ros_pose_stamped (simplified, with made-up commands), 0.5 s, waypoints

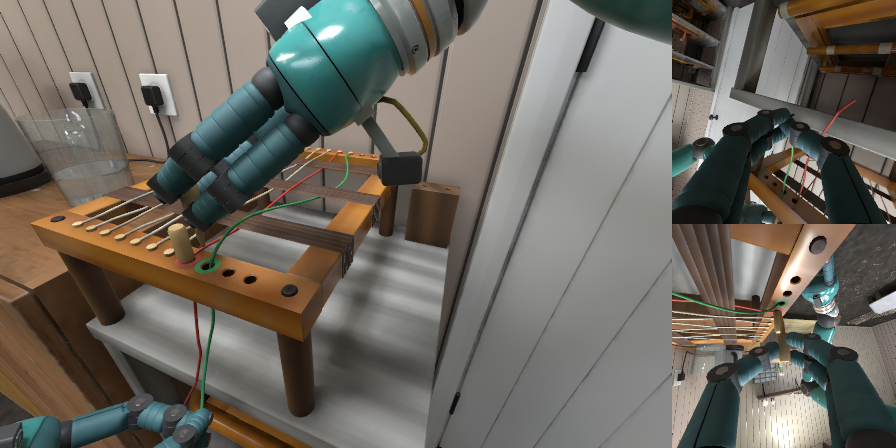R 349 147 201, -21 76 -62, -97 -22 7, 7, tips 0 -13 146, 12 10 146, -12 11 146. L 287 166 3, 60 -74 -30, 71 67 -22, 0, tips 0 4 146, 12 -2 147, -12 -3 147. Base. Head 12 30. Camera 194 19 278, 85 18 -50, 21 -98 0
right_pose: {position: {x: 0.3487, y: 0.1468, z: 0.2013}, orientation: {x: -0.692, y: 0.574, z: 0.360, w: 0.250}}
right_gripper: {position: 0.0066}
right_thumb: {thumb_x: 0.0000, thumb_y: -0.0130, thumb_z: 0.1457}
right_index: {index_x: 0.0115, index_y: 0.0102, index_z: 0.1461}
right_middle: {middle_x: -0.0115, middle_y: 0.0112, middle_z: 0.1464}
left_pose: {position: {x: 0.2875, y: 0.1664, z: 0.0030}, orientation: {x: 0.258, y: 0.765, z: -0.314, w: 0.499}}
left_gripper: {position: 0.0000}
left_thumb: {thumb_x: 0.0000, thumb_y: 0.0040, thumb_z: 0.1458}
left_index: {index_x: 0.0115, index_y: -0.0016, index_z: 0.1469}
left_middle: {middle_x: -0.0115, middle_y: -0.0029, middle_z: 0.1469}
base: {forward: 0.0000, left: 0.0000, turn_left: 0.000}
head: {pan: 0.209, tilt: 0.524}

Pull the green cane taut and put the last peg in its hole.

right_pose: {position: {x: 0.3486, y: 0.1468, z: 0.2013}, orientation: {x: -0.692, y: 0.575, z: 0.358, w: 0.250}}
right_gripper: {position: 0.0000}
right_thumb: {thumb_x: 0.0000, thumb_y: -0.0082, thumb_z: 0.1435}
right_index: {index_x: 0.0115, index_y: 0.0071, index_z: 0.1446}
right_middle: {middle_x: -0.0115, middle_y: 0.0082, middle_z: 0.1455}
left_pose: {position: {x: 0.2851, y: 0.1677, z: -0.0029}, orientation: {x: 0.258, y: 0.765, z: -0.313, w: 0.500}}
left_thumb: {thumb_x: 0.0000, thumb_y: -0.0077, thumb_z: 0.1399}
left_index: {index_x: 0.0115, index_y: 0.0072, index_z: 0.1430}
left_middle: {middle_x: -0.0115, middle_y: 0.0061, middle_z: 0.1428}
base: {forward: -0.0001, left: -0.0003, turn_left: 0.000}
